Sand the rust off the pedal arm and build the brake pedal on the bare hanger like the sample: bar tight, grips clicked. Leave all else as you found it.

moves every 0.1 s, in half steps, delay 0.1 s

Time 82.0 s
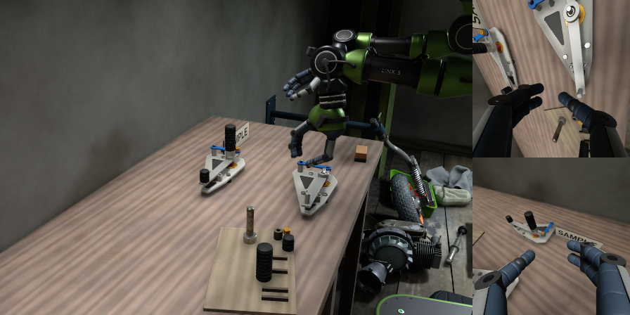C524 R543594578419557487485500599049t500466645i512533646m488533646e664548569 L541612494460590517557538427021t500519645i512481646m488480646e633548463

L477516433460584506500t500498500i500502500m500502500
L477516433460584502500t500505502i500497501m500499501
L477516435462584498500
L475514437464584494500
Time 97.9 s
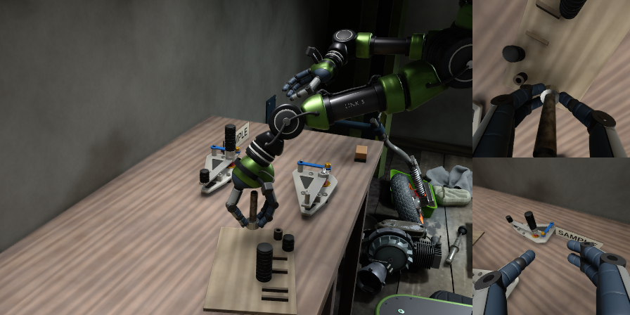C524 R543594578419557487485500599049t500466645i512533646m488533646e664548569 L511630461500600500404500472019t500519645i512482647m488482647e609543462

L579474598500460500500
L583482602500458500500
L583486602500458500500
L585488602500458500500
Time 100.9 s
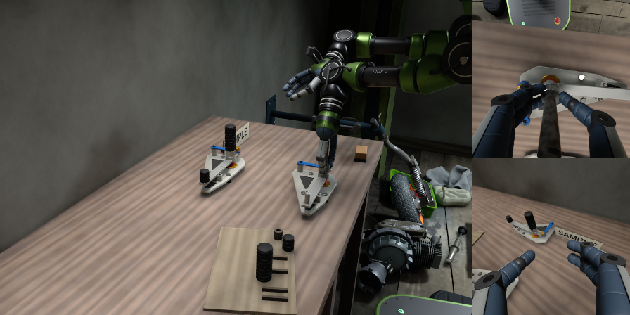C524 R543594578419557487485500599049t500466645i512533646m488533646e664548569 L561628522500600500459500409019t500519645i512483647m488482646e624545478

hold
hold
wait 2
L502502500500530500500
L502502500500562500500
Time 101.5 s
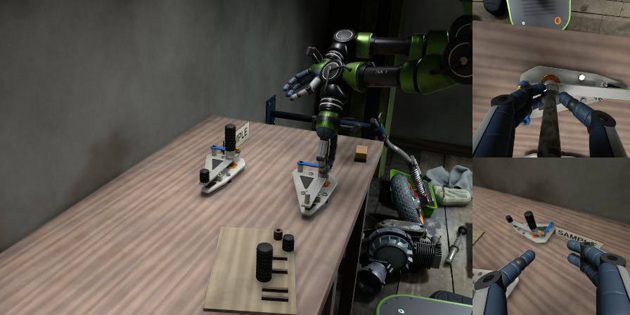C524 R543594578419557487485500599049t500466645i512533646m488533646e664548569 L561628522500600500459500409019t500519645i512483647m488482646e624545478

L502502500500592500500
L502502500500608500500
L502502502500616500500
L502502502500618502500
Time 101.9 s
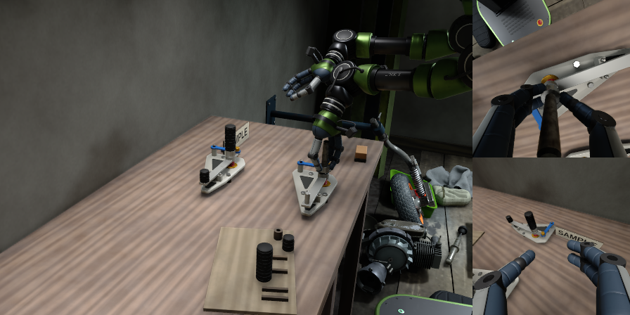C524 R543594578419557487485500599049t500466645i512533646m488533646e664548569 L560628523501600500412501452019t500519645i512483646m488483646e631548470

L502502502500618502500
L502502502500618502500
L502502502502610502500
L502500502502598502500
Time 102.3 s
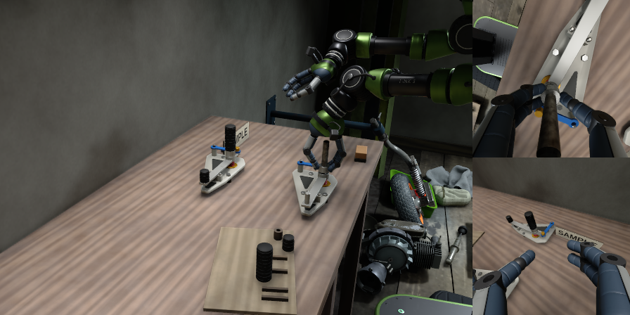C524 R543594578419557487485500599049t500466645i512533646m488533646e664548569 L560628523501600499401501513019t500519645i512483646m488483646e636548464

L502500500502564502500
L502500500502532502500
hold
hold
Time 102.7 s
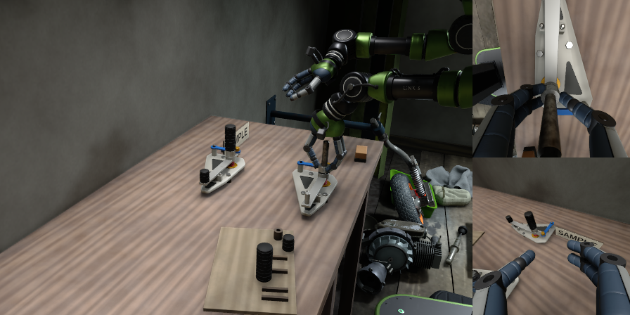C524 R543594578419557487485500599049t500466645i512533646m488533646e664548569 L560628523500600499412500547019t500519645i512483647m488483646e639549461

hold
L502498500
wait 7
L502498500500494500500t500486495i500512496m500512495
L502502500500466500500t500493498i500506498m500506498
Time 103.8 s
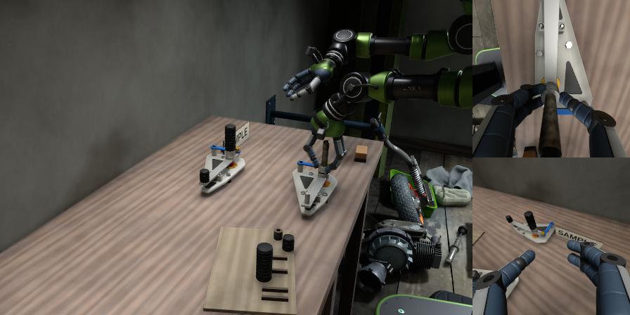C524 R543594578419557487485500599049t500466645i512533646m488533646e664548569 L560628523500600500412500547019t500519645i512483647m488483646e640548461

L504504500500432500500t500501500i500499500m500500501
L504504500500400500500t500502500i500498500m500498500
L502502498500382500500t500502500i500497500m500497500
L500502498498370502500t500502500i500496500m500496500
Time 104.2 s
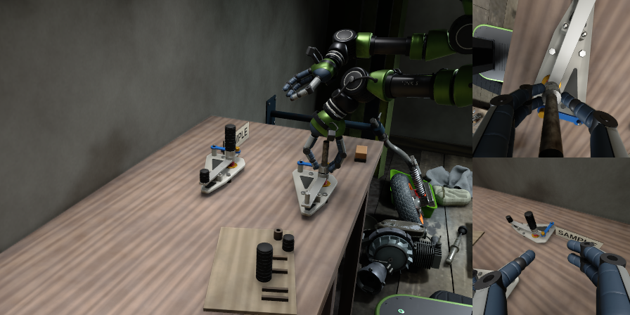C524 R543594578419557487485500599049t500466645i512533646m488533646e664548569 L561628523501600500400501507024t500522645i512482647m488482647e638548463

L500500498498362502500t500504500i500493500m500494500
L500498498498358502500t500504500i500495500
L500496498500358502500t500502500
L502496498498358500500
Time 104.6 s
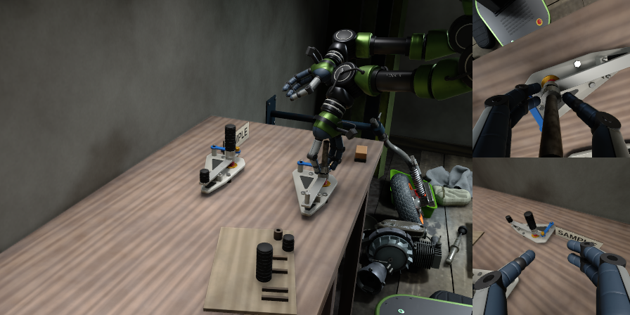C524 R543594579419557487485500599049t500466645i512533646m488533646e664548569 L561629523500600500429500430033t500526645i512476647m488476647e630547472

L502498498498358498500
L502498498500356498500
L502498498500358498500
L502496498500358498500
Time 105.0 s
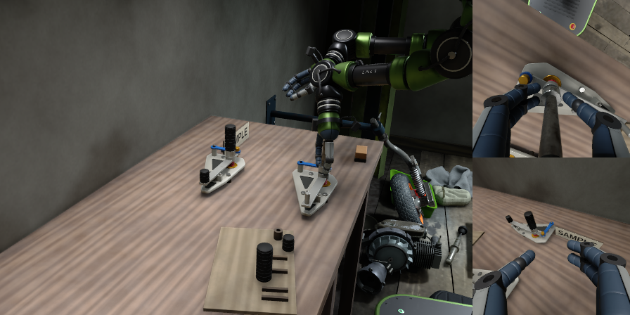C524 R543595579419557487485500599049t500466645i512533646m488533646e664548569 L561628523499600501509501400034t500527645i512475647m488475647e619544482

L502496498500358498500
L502498498500358498500
L502498498500358498500
L502498498500358500500
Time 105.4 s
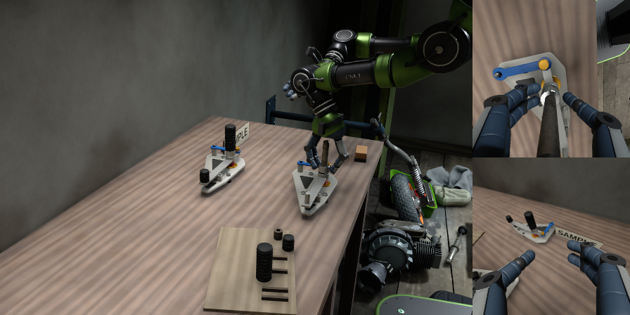C524 R543594579419557487485500599049t500466645i512533646m488533646e664548569 L561628523500600500582500443034t500527645i512475647m488475647e611541484

L502498498500358500500
L504500498500356500500
L502498500502356498500
L504498500502358500500
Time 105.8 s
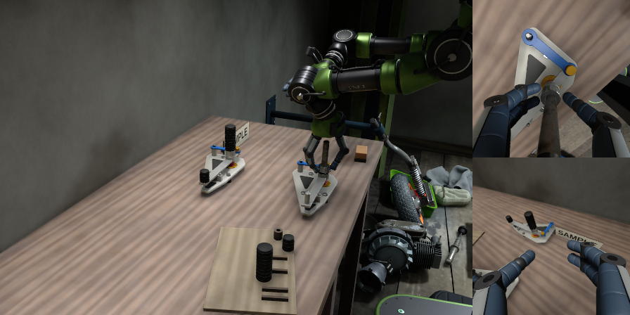C524 R543594578419557487485500599049t500466645i512533646m488533646e664548569 L561628523499600499593501538034t500526645i512475647m488475647e615544475

L502498500502358500500
L502498500502358500500
L502498500502358500500
L502500498502362502500
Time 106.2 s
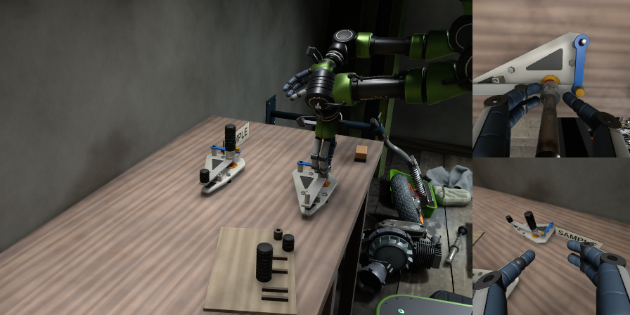C524 R543594578419557487485500599049t500466645i512533646m488533646e664548569 L561628523500600499540501592034t500526645i512475647m488475647e625547469

L500500498500366502500
L500500500500374502500
L500498500500386504500
L500498502502406504500
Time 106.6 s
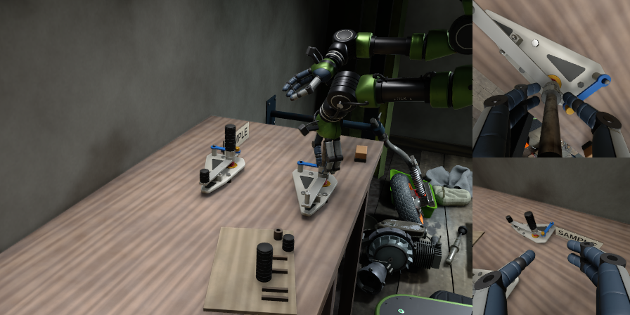C524 R543594578419557487485500599049t500466645i512533646m488533646e664548569 L561628523501600499453502588034t500526645i512475647m488475647e638548462

L500498502502442504500
L500498502502472502500
hold
hold
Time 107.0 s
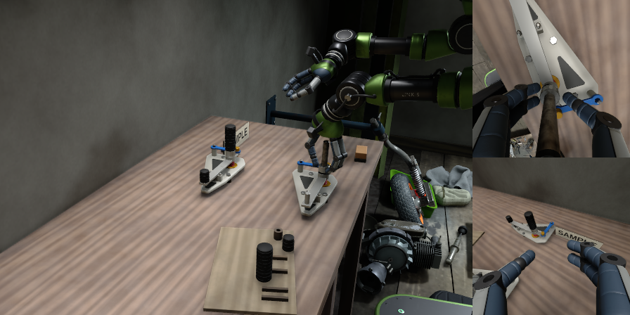C524 R543594578419557487485500599049t500466645i512533646m488533646e664548569 L560628523500600500432500573034t500526645i512475647m488475647e639548461

hold
L504498498500506500500t500495500i500505500m500505500
L504498498500514500500
L504500498498542500500t500495500i500505500m500505500
L502500498498572500500t500495500i500505500m500505500
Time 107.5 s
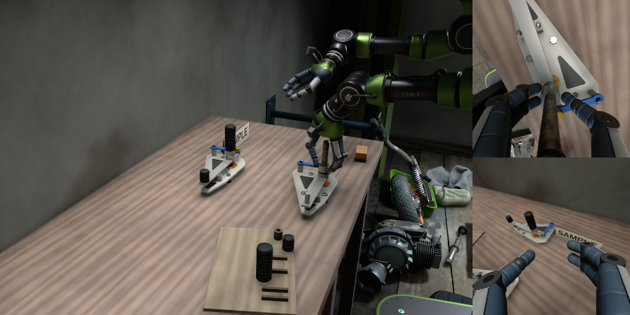C524 R543594578419557487485500599049t500466645i512533646m488533646e664548569 L561628523500600500436500577027t500523645i512479647m488479647e639548461

L502500500500604500500t500500499i500505500m500505500
L502500500502622500500t500500499i500502500m500505500
L502498500502634500500i500500499m500502500
L500496500502638500500t500493499i500506498m500502499
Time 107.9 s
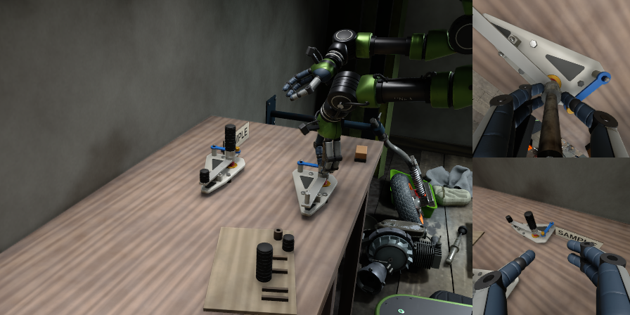C524 R543594578419557487485500599049t500466645i512533646m488533646e664548569 L561629523500600499493501600023t500523645i512481647m488484647e633548464

L500496500500642498500t500487496i500511496m500506497
L500498502500642498500t500483494i500515495m500510496
L500498500500642498500i500515495m500511496
L500496500500642498500t500486495
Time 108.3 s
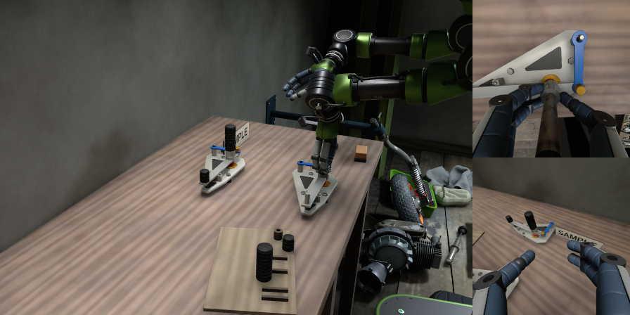C524 R543594578419557487485500599049t500466645i512533646m488533646e664548569 L561629523499600500564501577020t500519644i512481647m488484646e623547470

L500496500500644500500
L500496500498644500500i500515495
L500496502498642500500
L502496502498642500500
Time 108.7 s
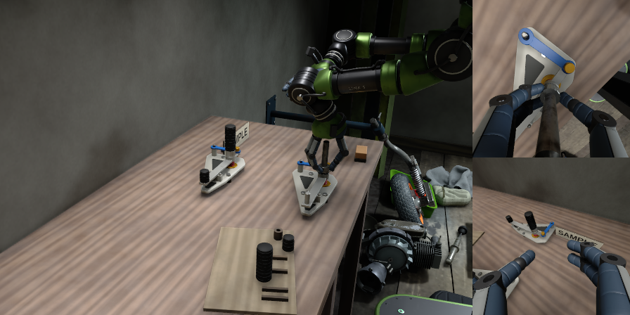C524 R543594578419557487485500599049t500466645i512533646m488533646e664548569 L561629522499600501600501501020t500519644i512481647m488484646e613543478

L502496502498642500500
L502496502498644500500
L502496502498644502500
L504496502498644502500
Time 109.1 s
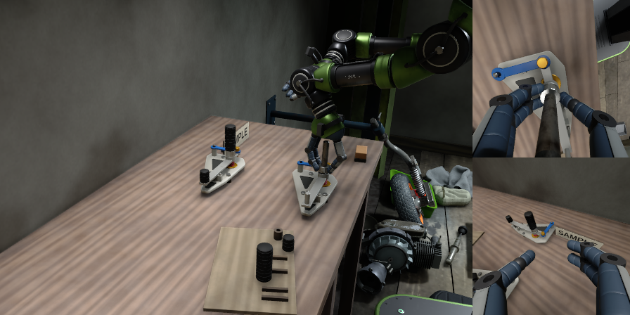C524 R543595578419558487485500599049t500466645i512533646m488533646e664548569 L560629522501600501556501417020t500519644i512481647m488484646e613541484

L504496502498644502500
L504496500498644502500
L504498500498644504500
L504498500500644504500
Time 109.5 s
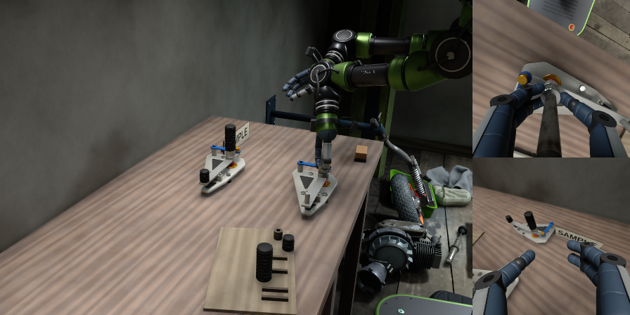C524 R543595578419557487485500599049t500466645i512533646m488533646e664548569 L560629522502600501484501401020t500520645i512482647m488484646e620544481

L504496500500644504500
L504496498500644504500
L504498498500642504500
L504498498500638502500
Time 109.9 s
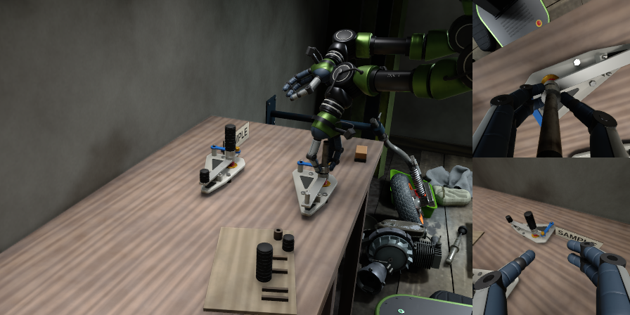C524 R543595579419557487485500599049t500466645i512533646m488533646e664548569 L560629523502600500409501459020t500520645i512482647m488485646e633548468

L504496498502628502500
L502496498502616502500
L500496498502590504500
L500496498502554504500
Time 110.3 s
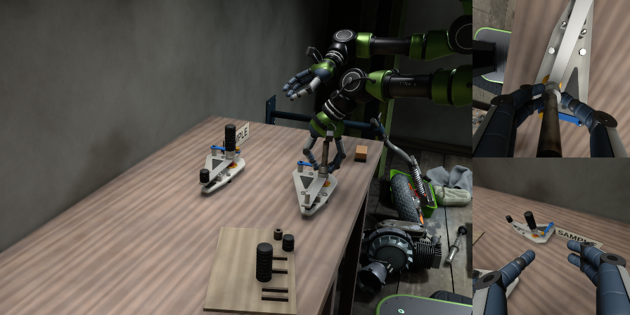C524 R543595579419557487485500599049t500466645i512533646m488533646e664548569 L561629523502600499406502534020t500521645i512483647m488485646e638548462

hold
hold
hold
hold
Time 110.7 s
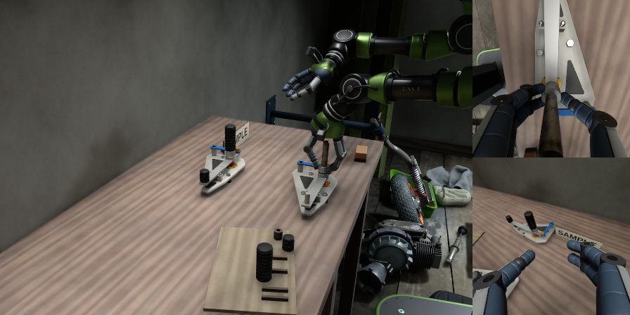C524 R543594579419557487485500599049t500466645i512533646m488533646e664548569 L561629523501600499413501548020t500521645i512482647m488485646e639548461

L500496496500466502500t500491497i500507497m500505498
L500496496500432502500t500499500i500501500m500501500
L500498496500400502500t500501500i500499500m500499500
L498498496500384502500t500502500i500497500m500497500
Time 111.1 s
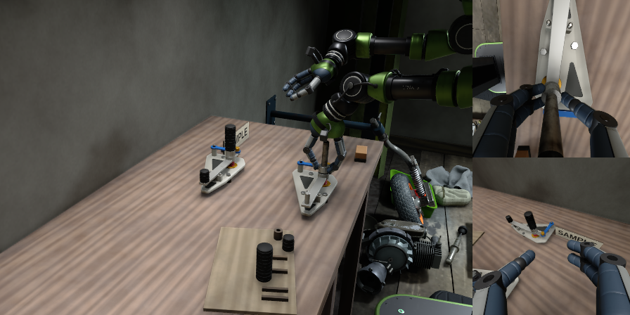C524 R543594579419557487485500599049t500466645i512533646m488533646e664548569 L561629523501600499403501526022t500522645i512482647m488485646e638548463

L498498496500370504500t500503500i500496500m500496500
L498496498500364504500t500504500i500493500m500492500
L498496498498360502500t500504500i500495500m500492500
L500496500498358502500t500501500m500493500
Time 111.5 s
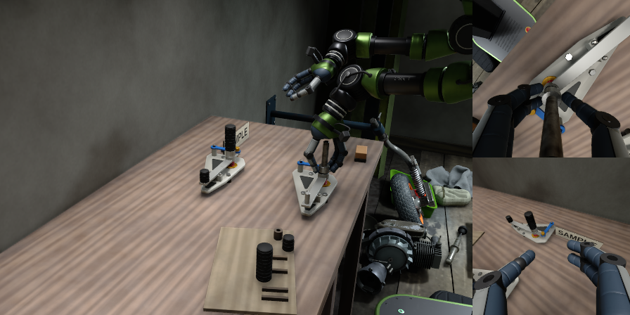C524 R543594578419557487485500599049t500466645i512533646m488533646e664548569 L561629522501600500409501459029t500525645i512478647m488480647e633548468

L500496500498358500500t500499500m500497500
L502496500498358500500
L502498498500358498500m500501500
L502498498500358498500
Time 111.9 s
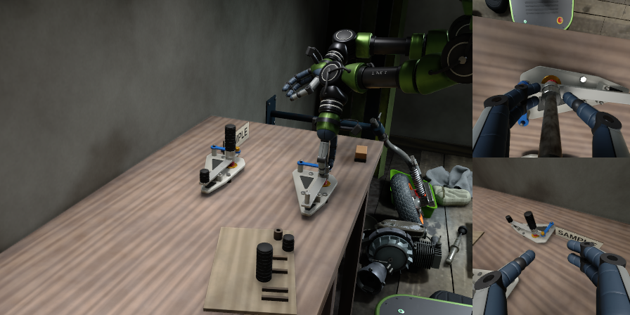C524 R543595579419557487485500599049t500466645i512533646m488533646e664548569 L561629523500600501473500404035t500526645i512475647m488474647e622545480

L502498498500358498500
L502496498498358498500
L502496498498358498500
L502498498500358500500
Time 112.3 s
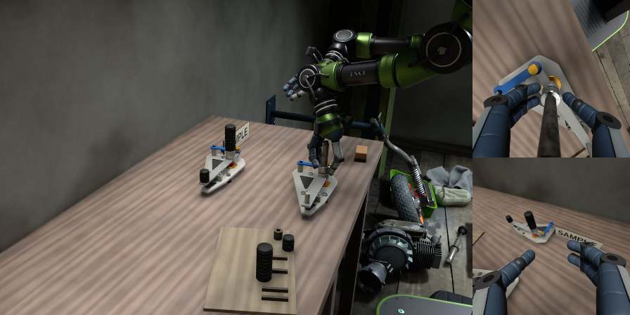C524 R543595579419557487485500599049t500466645i512533646m488533646e664548569 L561629523500600501557501418034t500526645i512475647m488475647e612541484

L502498498500358500500
L502498498500358500500
L502498500502358500500
L502498500502356500500
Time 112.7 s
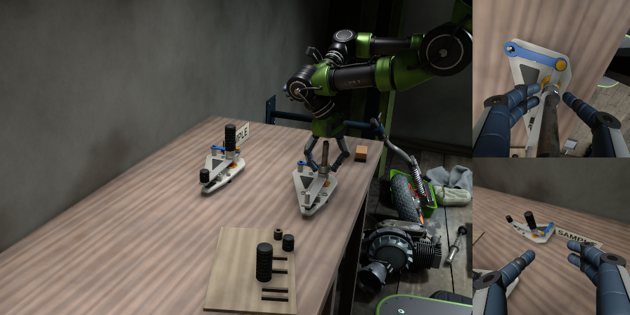C524 R543594578419557487485500599049t500466645i512533646m488533646e664548569 L561629523499600499600501502034t500526645i512475647m488475647e613543477

L504498500502356500500
L502498500502358500500
L502500498502358500500
L502500498502358500500
